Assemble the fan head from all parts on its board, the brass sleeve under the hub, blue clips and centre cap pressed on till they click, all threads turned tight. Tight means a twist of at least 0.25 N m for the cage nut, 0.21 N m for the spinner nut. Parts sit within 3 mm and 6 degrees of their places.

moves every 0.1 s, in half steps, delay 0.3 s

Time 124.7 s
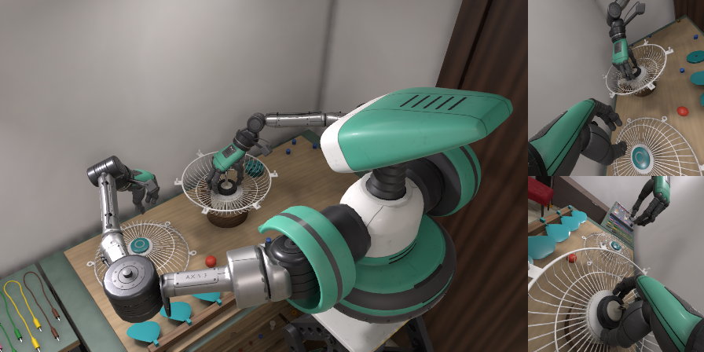C542 R481757523500600500415500447064t515507625i524586625m506586625r490541566l478539559e582695524 L431732476500600500465500406026t515474624i524433625m506433625r490460566l479461559e449686376

R499498499501442501500
R501498499501468499500
hold
R501500501501498499500
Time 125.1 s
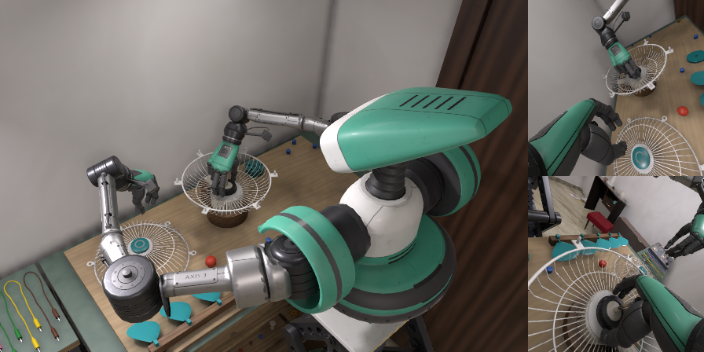C542 R481758523499600499459499409064t515507625i524586625m506586625r490541566l478539559e564696514 L431732476500600500465500406026t515474624i524433625m506433625r490460566l479461559e449686376

hold
hold
hold
R500498500i500499500
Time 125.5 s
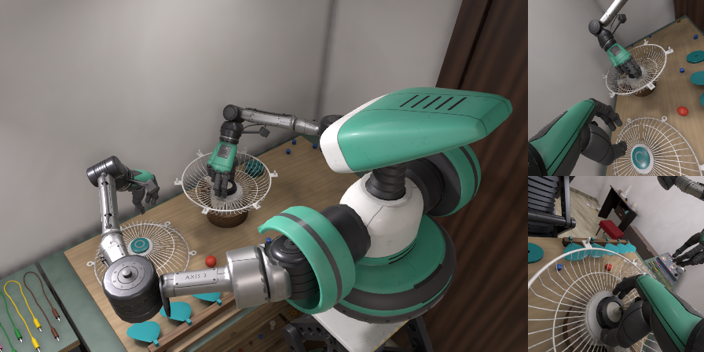C542 R481757522500600499468499405064t515507625i524586625m506586625r490541566l478539559e556694507 L431732476500600500465500406026t515474624i524433625m506433625r490460566l479461559e449686376

R501498501501502501500t500505500i500495500m500495500
R501498501500508500500
R501500501500522500500i500495500m500495500e538502533
R500500500500538500500t500504500i500495500m500495500
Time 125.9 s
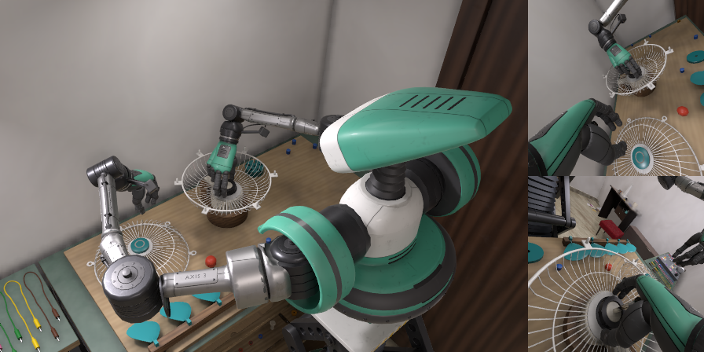C542 R481757522500600500468500405063t515507625i524586625m506586625r490541566l478539559e556694507 L431732476500600500465500406026t515474624i524433625m506433625r490460566l479461559e449686376

R503500500500564500500t500504500i500495500m500495500
R503502500500584500500t500504500i500495500m500495500
R503500500499592501500t501502500i499499500m500498500e596490551
R503500500499592501500t502508500i499496500m500495499r500500499l501501499
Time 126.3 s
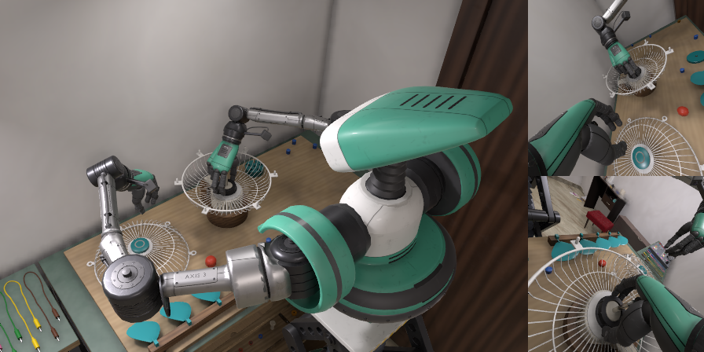C542 R481757523500600501448501414052t515512625i524580625m506579625r490541566l478539559e564695514 L431732476500600500465500406026t515474624i524433625m506433625r490460566l479461559e449685376

R501500499497588500500t502515498i499493499m500492498r500500497l501501497
R501500499499580499500t502517498i499491499m499490497
R501502499500576500500t502518497i499490499m499488497r500500497e520486508
R501502501500578500500r500500497l501500498e511508503
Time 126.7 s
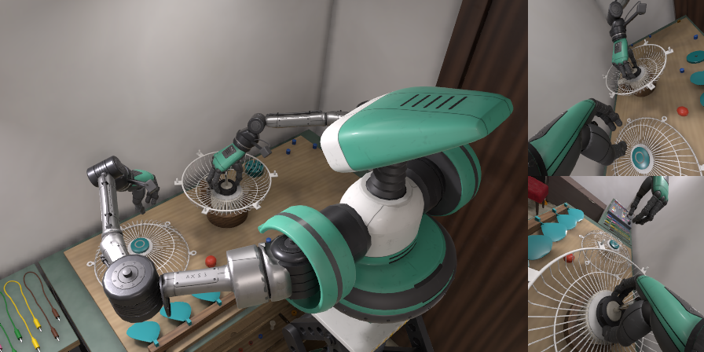C542 R481757523500600500407500464051t514513625i524579626m507580626r490541565l479539559e583693524 L431732476500600500465500406026t515474624i524433625m506433625r490460566l479461559e449686376

R501500501500582500500m500487497l501501498
R501500501501588499500r500500497l500501498
R501502501501596499500l500500498
R501502501500600497500r500501497l500500498
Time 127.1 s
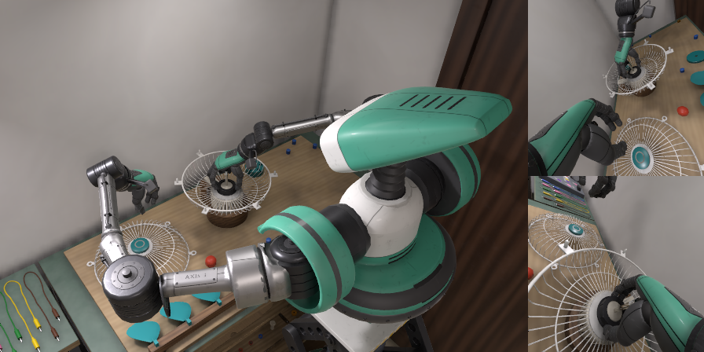C542 R481757522500600499402500520049t514515624i524578626m506580626r490541561l479540556e588690526 L431732476500600500465500406026t515474624i524433625m506433625r490460566l479461559e449686376

R503500503500602497500e432514469
R503500503500602497500r500501498l500501498
R501500501500602497500
R501500501500602497500r500501498e417514442
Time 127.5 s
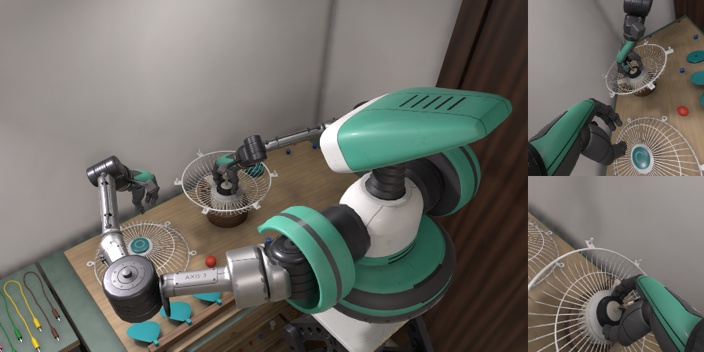C542 R481757523499600499438500578049t515515624i524578626m506580626r490541558l479540553e581694524 L431732476500600500465500406026t515474624i524433625m506433625r490460566l479461559e449686376

R501500501500600497500
R501500501500598497500
R501500501499596499500e421488424
R500500500500586500500
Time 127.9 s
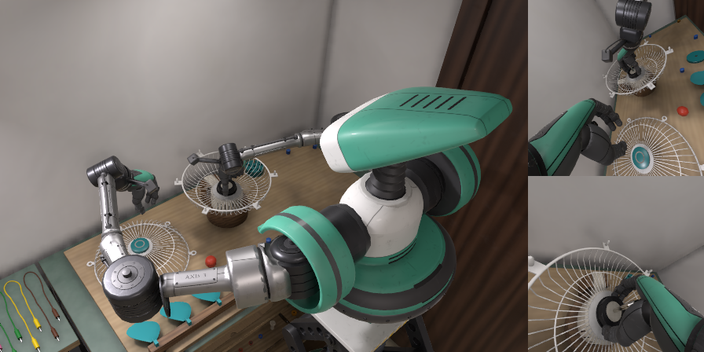C542 R481757523499600500508500600049t516513624i524577626m506579626r490542557l478541552e565697514 L431732476500600500465500406026t515474624i524433625m506433625r490460566l479461559e449686376

R500500500500570500500
R501500499500546500500
R500500500500522500500
hold
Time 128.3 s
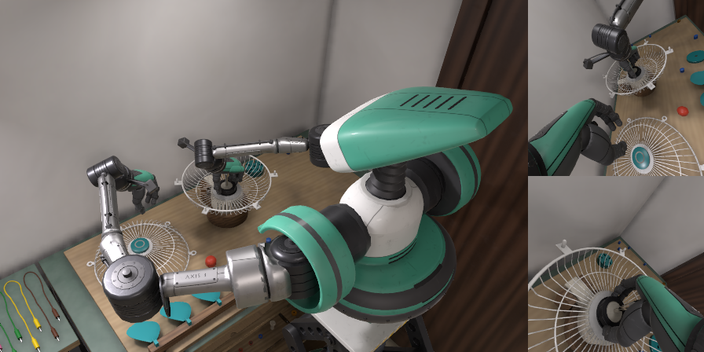C542 R481757523500600500568500573049t515513624i524577626m506579626r490542556l478541551e549696498 L431732476500600500465500406026t515474624i524433625m506433625r490460566l479461559e449686376

hold
hold
R500500500499496501500t500510499i500496499m500494499
R500498500499492501500t500501500i501500500m501500500
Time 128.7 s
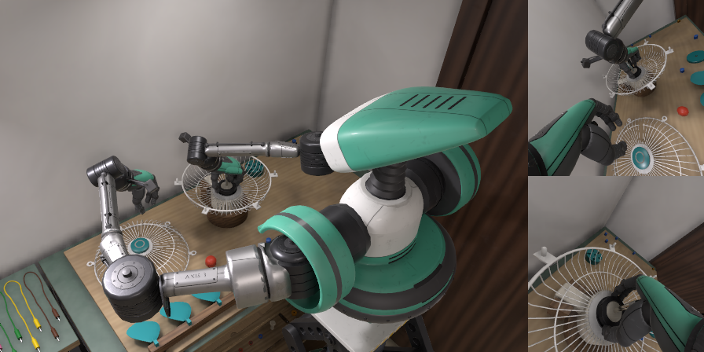C542 R481757523501600500579499562049t515513624i524577626m506579626r490542556l478541551e542694488 L431732476500600500465500406026t515474624i524433625m506433625r490460566l479461559e449686376

R500498500500478500500t500499500i500501500m500501500
R499500501501460501500t500498500i500501500m500502500
R501500501500436503500t500498500i499501500m500502500e557504582
R501498501499416501500t499497500i500502500m500503500
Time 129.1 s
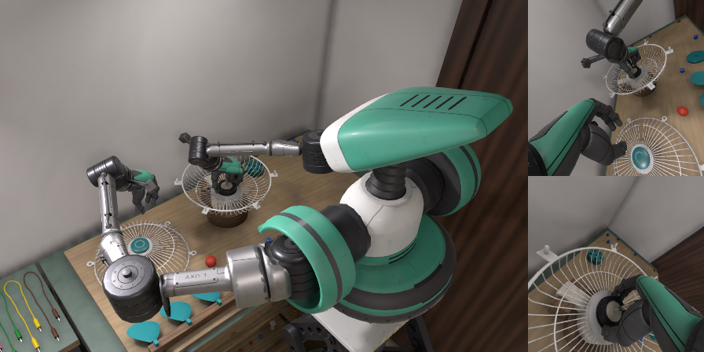C542 R481757523500600500576500565051t516513624i525578626m507579626r490542556l478541551e544695490 L431732476500600500465500406026t515474624i524433625m506433625r490460566l479461559e449686376

R503500500500404500500t499495500i500507500m500506500r500500503l500499502
R500500497500400500500m500505500r500499504l500498505
R501498496500400500500t500498500m500503500r500497504e575482564
R500498497500402500500r500499505
